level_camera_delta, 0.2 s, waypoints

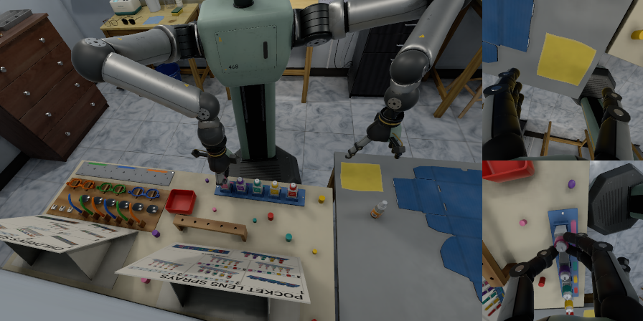R -140 701 461, 0 100 0, 22 0 98, 9, tips 0 -15 144, 23 10 146, 0 12 146, -23 95 136. L 366 667 500, 0 100 1, -100 0 -5, 126, tips 0 76 145, 23 -74 147, 0 -74 147, -23 -74 147. Base. Camera 1557, -9 79 60, 99 12 0

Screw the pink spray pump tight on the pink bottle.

R497500494500576500491t500526486i500478489m500479491r500489507 L500500500499500500500 B500500500
